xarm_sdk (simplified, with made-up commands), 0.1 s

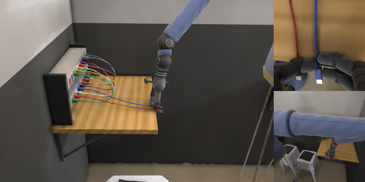R 495 -553 851, 16 16 -97, 2 -99 -16, 6, tips 0 -18 158, 15 6 159, -15 16 160. Base. Camera 593 594 1557, 0 -88 -47, -100 -1 1
arm.set_servo_cartesian([495.4, -553.1, 850.8, -170.5, -9.0, -0.6])
arm.set_gripper_position(34)
arm.move_thumb(0.0, -17.9, 158.2)
arm.move_index(15.2, 5.7, 159.3)
arm.move_middle(-15.2, 15.8, 160.0)
base.move(0.0, 0.0, 0.0)

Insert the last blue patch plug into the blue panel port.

arm.set_servo_cartesian([495.4, -552.8, 850.3, -170.5, -8.9, -0.5])
arm.set_gripper_position(0)
arm.move_thumb(0.0, -11.7, 155.4)
arm.move_index(15.2, 1.7, 157.3)
arm.move_middle(-15.2, 9.8, 158.0)
